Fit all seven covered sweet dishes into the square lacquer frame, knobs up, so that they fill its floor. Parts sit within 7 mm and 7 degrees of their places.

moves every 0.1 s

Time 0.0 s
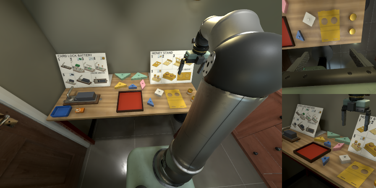C549 R576585367500600500600500506110e544520283

R500500500500500500460
R495504506501501500460
R486509515502502500460
R477515524503503500464
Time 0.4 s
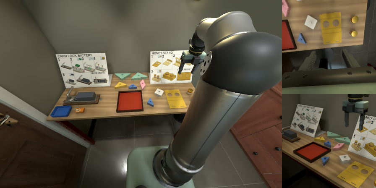C549 R572588372500600502600500504056e544520284

R472520531504504500500
R468522535504504500500
R467522536505504500500
R467522535505504500500
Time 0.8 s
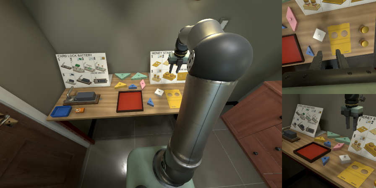C549 R558597387500600509600500498036e541523293

R468522535505504500500
R468523536505505500500
R467522535505505500500
R467522535505504500500
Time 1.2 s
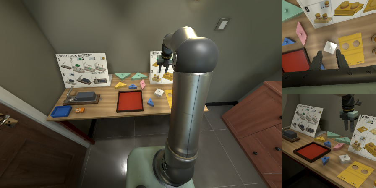C549 R543608403501599515600500491036e537528305

R468522535505504499500
R468522535505504499500
R468522535506504499500
R468522535506505500500
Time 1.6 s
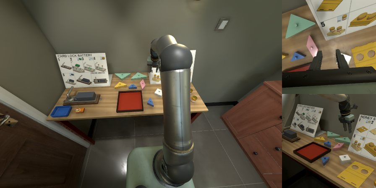C549 R528618418504597522599500484036e529536316

R468522535505504500500
R468522535505504499500
R467522535505504499500
R468522535505504499500
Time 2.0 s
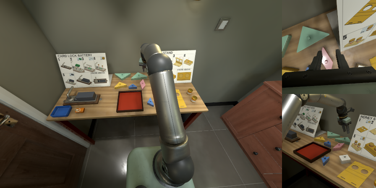C549 R514627434506596528597500478036e521549328

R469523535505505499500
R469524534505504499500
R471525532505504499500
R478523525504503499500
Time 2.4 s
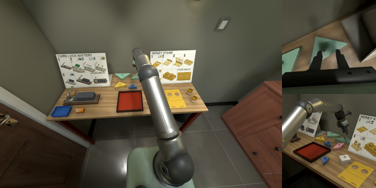C549 R502637447510594533596500472036e512568339

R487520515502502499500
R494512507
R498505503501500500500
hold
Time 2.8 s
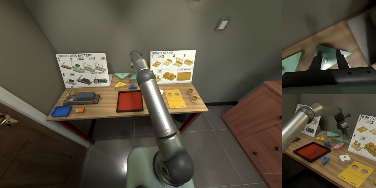C549 R498643451511593535595500470036e510576343

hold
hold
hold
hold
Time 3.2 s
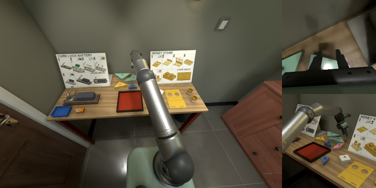C549 R498643451511593535595500470036e510576343

R492500494497493501500
R483500488494485501500
R477500483493479501500
R475500480491476501500
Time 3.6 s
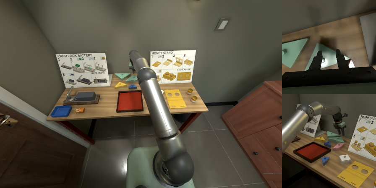C549 R490643445502596528600500495036e511574342

R480499484492480500500
R486501490495487500500
R493501494497493500500
R498500498
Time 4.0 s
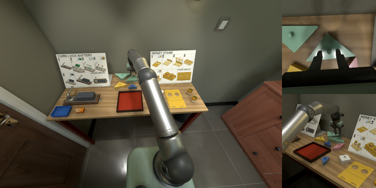C549 R485643441497598522599500513036e511574342

hold
hold
R500508500
R500517500
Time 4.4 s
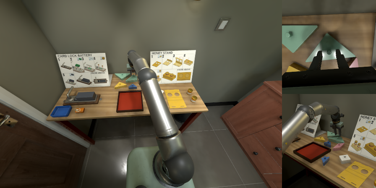C549 R485646441497598521599500512036e511574342

R499519500
R500515500
R500511500
R500507500
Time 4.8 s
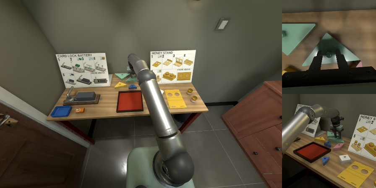C549 R485651441497598521599500512036e511576343

hold
hold
hold
R500500500500500500464
hold
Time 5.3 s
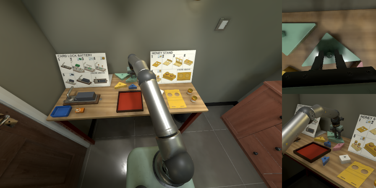C549 R485652441497598521599500512015e511577343

hold
hold
R500493500
R500481500
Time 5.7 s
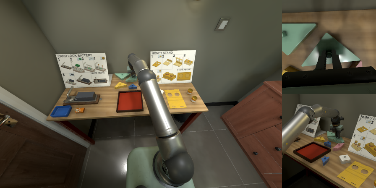C549 R485650441497598521599500512014e511576343

R501468494
R500460484
R499464471500501500500
R498479459500502500500
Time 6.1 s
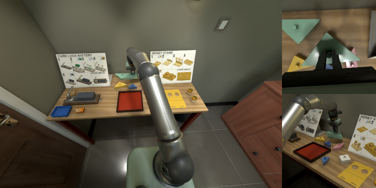C549 R484635432497598522599500511014e512562336

R498491452
R498496449499501500500
R498499449499502500500
R498500449
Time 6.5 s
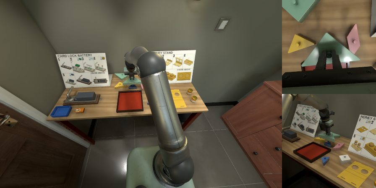C549 R484634412498598522600500509014e512543319

R498499449500501500500
R498499449499502500500
R498499449499502499500
R498500449
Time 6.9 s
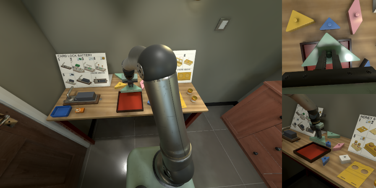C549 R483634386499598522600500507014e514532303

R498499449500501500500
R498499449499502500500
R498502450499502500500
R498505453
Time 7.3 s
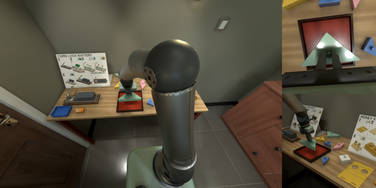C549 R482635364499598522600500504014e518524289

R499509463
R499513478
R499512491500501500500
R500506497
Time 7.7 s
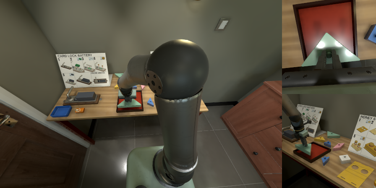C549 R482639355499598522600500504014e519523284

hold
hold
hold
R499503500
R499508500
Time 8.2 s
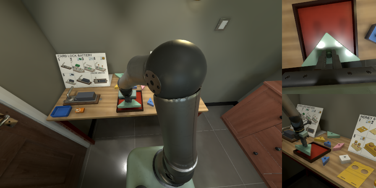C549 R482641355499598522600500503014e518523285

R500512500
R500514500
R500514500
R500514500
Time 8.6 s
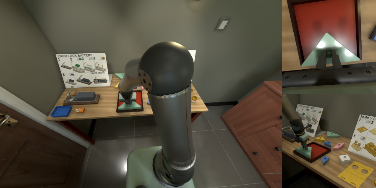C549 R482647355499598522600500504014e515525288

R500511500
R500506500
R501503500
hold
hold
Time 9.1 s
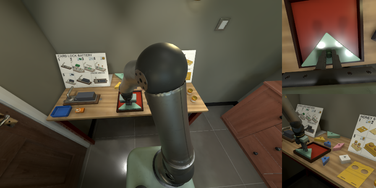C549 R482649355499598522600500504014e513526290

R500501500500500500522
hold
hold
hold
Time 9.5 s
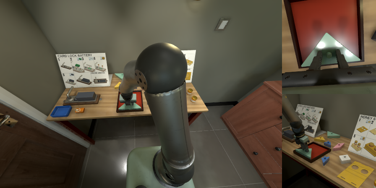C549 R482650355499598522600500503036e513526290

R500492501
R499479504500499500500
R496474516501498500500
R490477534504496500500
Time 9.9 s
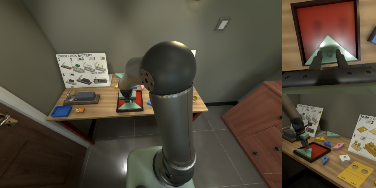C549 R481644357499597522600500505036e516524288

R486486547505495500500e489509515
R485493553506494501500e485513523
R485498553507494501500e486515527
R485500553507494501500
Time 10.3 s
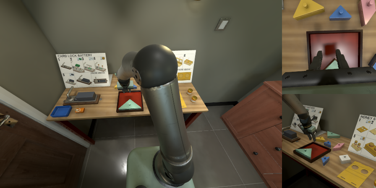C549 R474638381496595531599500514036e511530297

R484500553507494501500
R484500554507494501500
R484500554507494502500
R484500554506494502500
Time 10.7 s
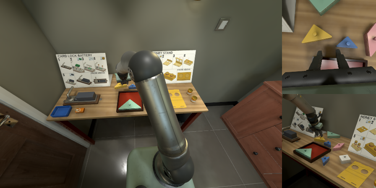C549 R467638404491592539597500523036e507539311

R485499554506494502500
R484500553507494502500
R485500554507494502500
R484500554507494503500
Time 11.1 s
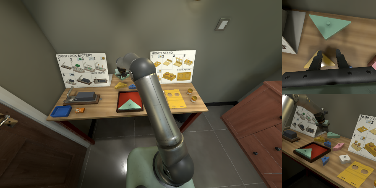C549 R460638428485588546595500532036e505553326

R484501553507494503500
R485503551506494503500
R487507542505495502500
R492511527504497502500
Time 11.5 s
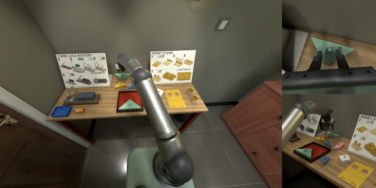C549 R455639448479583551592500539036e505573339

R495509514
R499505506
hold
hold
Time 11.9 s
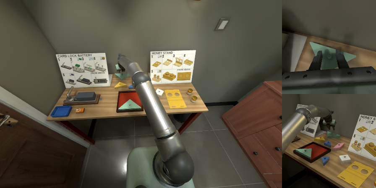C549 R453642454476582553591500541036e504579342

R499500500
hold
hold
R500509500
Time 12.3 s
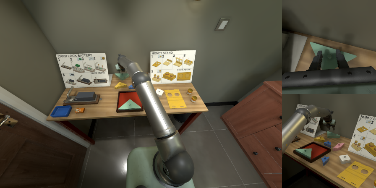C549 R453642454476582553591500540036e504579342

R500517500
R500519500
R500514500501499500500
R500510500
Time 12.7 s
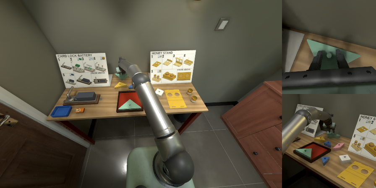C549 R453649454476581553591500541036e504581342

R500507500500500500500
hold
hold
hold
R500500500500500500464
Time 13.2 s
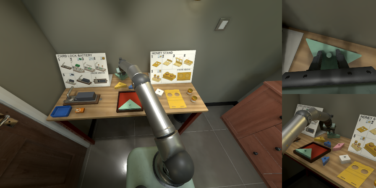C549 R453651454476581553591500541036e504582343

hold
hold
hold
R500493500
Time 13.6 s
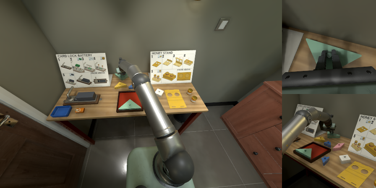C549 R453651454476581553591500541014e504582343

R500479500
R501465493500496500500
R502459480500489500500
R505466466500482500500
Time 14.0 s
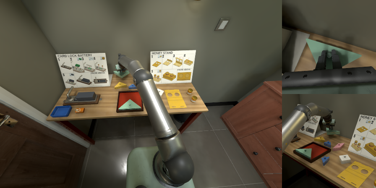C549 R453641451474581552589500546014e508571339

R506481454499475500500
R506493446499471500500
R506497443500469500500
R506499441500468500500
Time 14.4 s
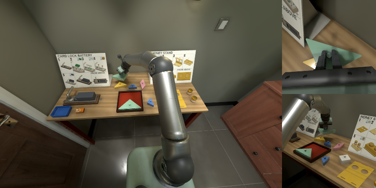C549 R456633427454581536561499579014e527554334

R506500442499468501500
R507500442499468501500
R507499442499468500500
R507499441499468500500
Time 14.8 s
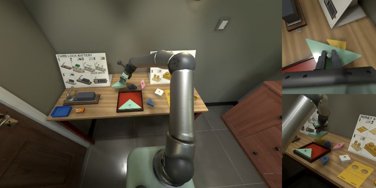C549 R459633401443581510517500599014e545549331

R507500441499467500500
R508502442499468500500
R508505444499469500500
R507510455499475501500
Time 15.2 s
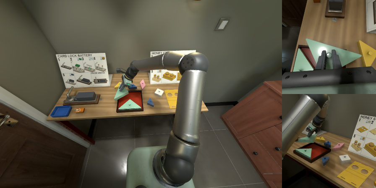C549 R462634376445582482469500595014e554549329

R504515474500485501500
R502513488500493500500
R501506496
hold
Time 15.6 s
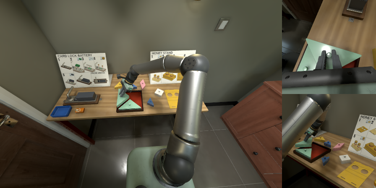C549 R463638368448581474456500590014e556551331

R500500500
hold
R500502500
R500505501
R500509501
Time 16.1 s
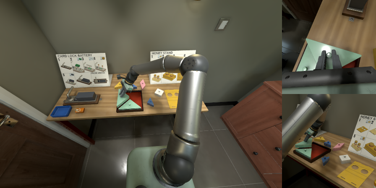C549 R463639368448581474456500590014e556551331

R500513500
R500515499
R500515500
R500512500
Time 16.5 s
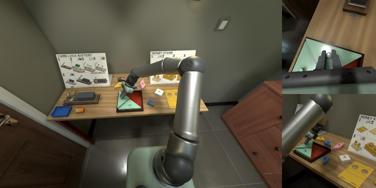C549 R463645368448581474456500590014e556554334

R500509500
R500505500
hold
hold
R500501500500500500522
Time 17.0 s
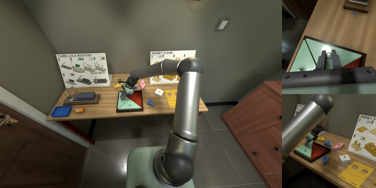C549 R463648368448581474456500590014e556556335

hold
hold
hold
R500493501500501500500
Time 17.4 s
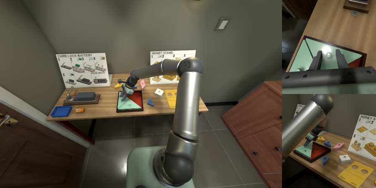C549 R463649368448581474456500590036e556556335

R499480504500503499500
R496474516502509495500
R492479533503519490500
R489487545503526486500
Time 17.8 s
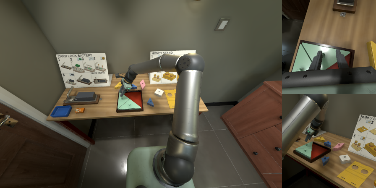C549 R461640376451586484471501596036e549549330

R488494549503529485500
R488499550502530484500
R489501550500530484500
R490503549498530484500
